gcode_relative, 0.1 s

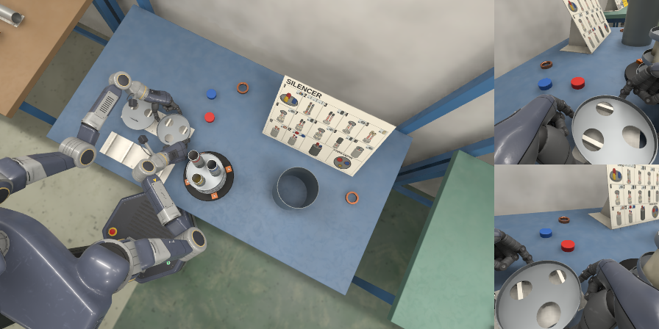R 479 -52 30, 35 36 -87, 71 -70 0, 54, tips 12 0 124, 14 93 125, 6 44 74, -10 40 66, -22 39 60. L 563 37 29, -35 -36 -87, -72 70 0, 53, tips 13 0 124, 13 -94 125, 7 -43 74, -10 -41 66, -21 -39 60. Base. Camera 331 -448 1260, 16 8 -98, 47 -88 1

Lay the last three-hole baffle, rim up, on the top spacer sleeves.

T1 G91 G1 X0.5 Y-0.4 Z0.6 A-0.1 B0.2 C-0.1 S51.7
T1 M100 (thumb) 1.4 0.4 -0.4
T2 G91 G1 X0.0 Y0.0 Z0.0 A0.0 B0.0 C0.0 S51.9
T2 M100 (thumb) 1.4 -0.4 -0.2
